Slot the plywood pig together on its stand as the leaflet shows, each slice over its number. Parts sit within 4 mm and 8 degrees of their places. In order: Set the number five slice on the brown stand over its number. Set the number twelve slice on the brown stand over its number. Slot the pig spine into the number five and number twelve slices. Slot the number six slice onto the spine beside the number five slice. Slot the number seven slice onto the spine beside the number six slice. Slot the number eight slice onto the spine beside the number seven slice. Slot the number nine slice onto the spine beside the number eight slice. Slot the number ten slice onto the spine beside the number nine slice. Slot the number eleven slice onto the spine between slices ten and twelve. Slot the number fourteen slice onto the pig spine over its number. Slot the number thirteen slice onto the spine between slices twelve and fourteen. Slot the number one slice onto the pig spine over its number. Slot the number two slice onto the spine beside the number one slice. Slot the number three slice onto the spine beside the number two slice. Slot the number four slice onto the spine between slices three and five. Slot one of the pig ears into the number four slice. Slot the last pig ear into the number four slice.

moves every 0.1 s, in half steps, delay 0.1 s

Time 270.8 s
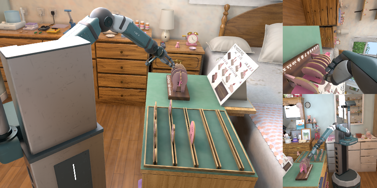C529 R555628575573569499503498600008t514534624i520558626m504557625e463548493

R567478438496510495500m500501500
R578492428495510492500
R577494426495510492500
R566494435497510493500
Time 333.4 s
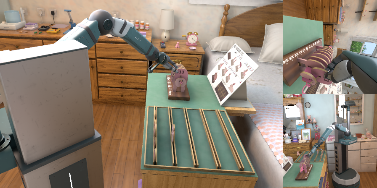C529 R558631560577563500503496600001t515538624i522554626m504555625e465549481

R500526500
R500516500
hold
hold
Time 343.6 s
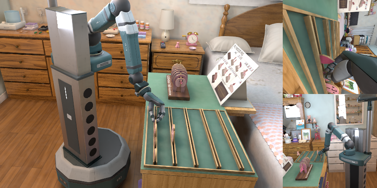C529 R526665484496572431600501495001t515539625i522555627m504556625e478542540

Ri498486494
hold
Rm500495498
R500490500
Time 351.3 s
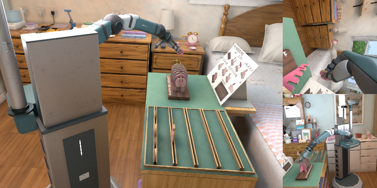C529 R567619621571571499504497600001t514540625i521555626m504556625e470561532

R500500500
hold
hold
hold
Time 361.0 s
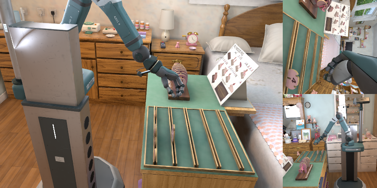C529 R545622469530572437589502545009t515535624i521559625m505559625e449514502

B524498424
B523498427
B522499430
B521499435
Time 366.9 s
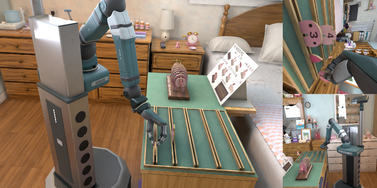C529 R523654430496572431600500494001t515537624i521553625m504553625e476532486

R523400499500496500500
R545410498500492500500
R573434497500490500500
R595458495499488499500
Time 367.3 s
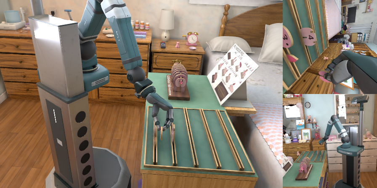C529 R530635430498572430600500498001t515537624i521553625m504553625e467521497

R607472493499488499500
R609474495499488499500
R609476498500488497500
R610478496500488497500
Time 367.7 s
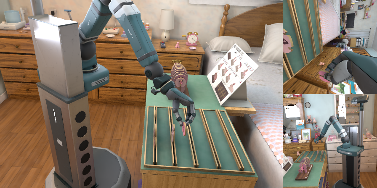C529 R552628428505572430600500507001t515537624i521553625m504553625e472523498

R612480495499490499500
R612480495499490499500
R609482495500490497500
R609482495498492496500
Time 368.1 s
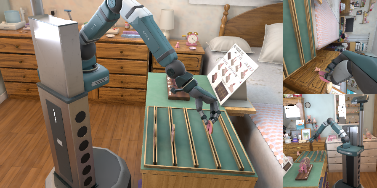C529 R574624427510571431599499514001t515537624i521553625m504553625e482530496

R610484493498492496500
R612486492499492499500
R612486492499492499500
R607488491499492499500
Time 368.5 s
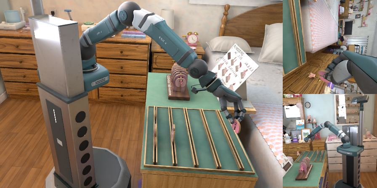C529 R597621424515571431598498519001t515537624i521553625m504553625e492541494

R593490491
R576492494500496497500
R542496498
R516498501
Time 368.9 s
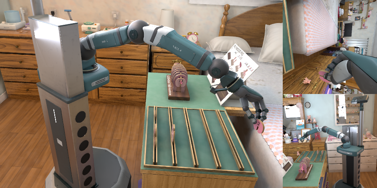C529 R615619422517571432597498523001t515537624i521553625m504553625e502559491

hold
R501500501499498499500
Rt500515495i500490497
hold
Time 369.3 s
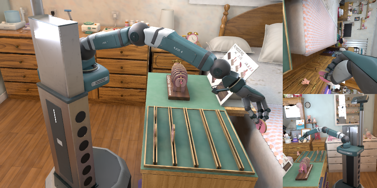C529 R616619423518571431597497523001t515537624i521553625m504553626e503561491

hold
R499500499500500500500 B499500504
B496500511
B492500520
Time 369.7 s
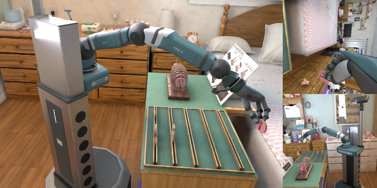C529 R616619424519570431597497524001t515537624i522553626m504553626e503561491

R499498501 B489500528
R500498503 B487500536
B484499544
R501500501 B482499552
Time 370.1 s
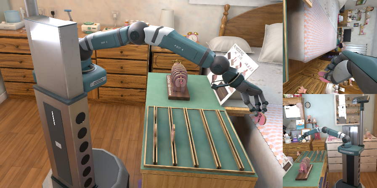C529 R621618437525570433595497532001t515537624i522553626m504553626e503561494

R500500500 B479499557
B477499562
B475498568
R498500501 B473498574
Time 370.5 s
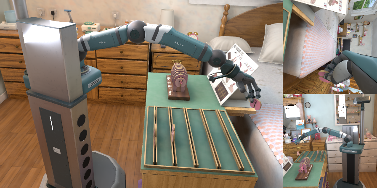C529 R627619465536570439588497548001t515537624i522553626m504553626e501561500

R500500504 B471498577
B470498580
B470498584
B469497585
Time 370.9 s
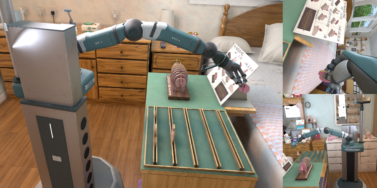C529 R627619503549571449574497567001t515537624i522553626m504553626e496561508

B469497586
B468497586
B469497584
B469497583
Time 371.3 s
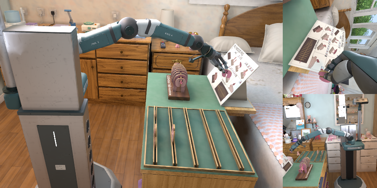C529 R618619543560570463555497584001t515537624i522553626m504553626e490561515

B470497580
B471497578
B474498573
B475498568
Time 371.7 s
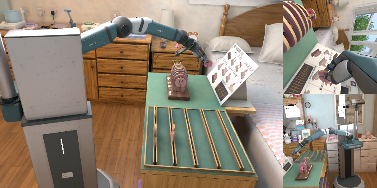C529 R600619578567571478534497594001t515537624i522553626m504553626e482561520

R500500500 B476498564
Rt502515495m501494497 B478498559
B482498551
B484499544
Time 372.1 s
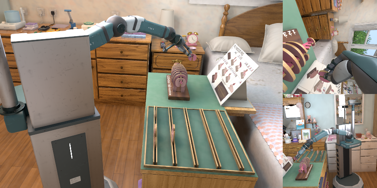C529 R581619600570570491516497599001t515537624i522553626m504553626e475561523

R500500500 B487499537
B489499531
B492499523
R500500500 B495499515
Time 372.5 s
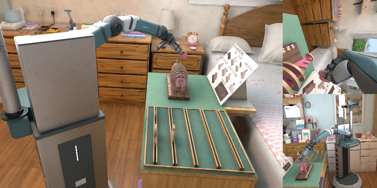C529 R569619611571570497506497600001t515537624i522553626m505553626e471561523

R504500497
hold
hold
hold
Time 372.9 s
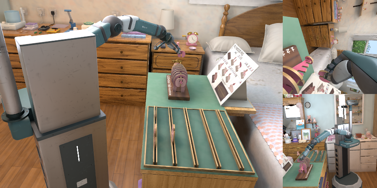C529 R567619612571570498505497600001t515537624i522553626m505553626e470561523

hold
hold
hold
hold
R493510514502500501500 B500500500
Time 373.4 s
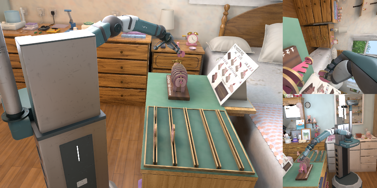C529 R567619613571570499505497600001t515537624i522553626m505553626e470561524

R487522529504498502500
R486544531
R490558524502498501500
R494554512
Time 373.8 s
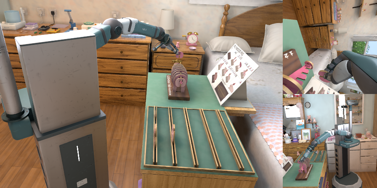C529 R565623617570571500504496600001t515537624i522553626m505553626e470566526

R497540505
R499522502
hold
hold
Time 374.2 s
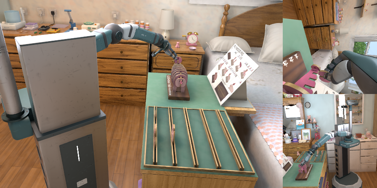C529 R564632619570571501503495600001t515537624i522553626m505553626e470571527

hold
R498500499
R498504499502500501500
R498510499
R498518499
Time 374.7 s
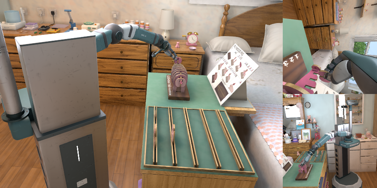C529 R564633619570571501504495600001t515537624i522553626m505553626e470571527

R500524500500500500500
R500522500
R500514500
hold
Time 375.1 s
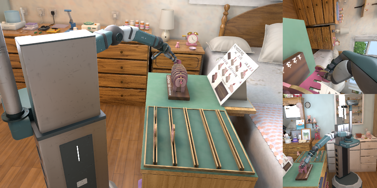C529 R564637619570571501504495600001t515537624i522553626m505553626e471573528

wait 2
R500500500
R501504498
R501512498
R500518500
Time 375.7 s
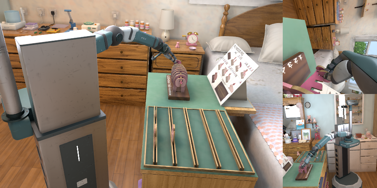C529 R564638619570571501504495600001t515537624i522553626m505553626e471574528

R500522500
R500520500
R500514500
Rt503515494
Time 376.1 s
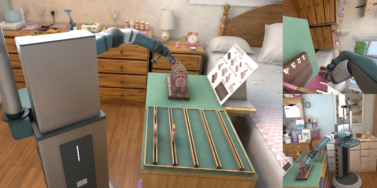C529 R564642619570571501504495600001t515537624i522553626m505553626e471576528

hold
hold
R499502497t501508498i499495498m500497499
Rt500500501i500501500m500500501
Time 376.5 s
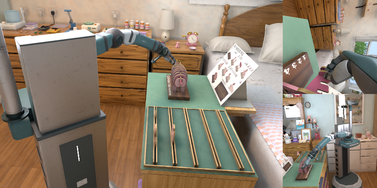C529 R564642619570571501504495600001t516537624i522553626m505553625e471577528

R499502497t500498500i500502500m500502500
R496498498t500497500i500504500m500504500
R487482500
R478460500500498500500t500499500
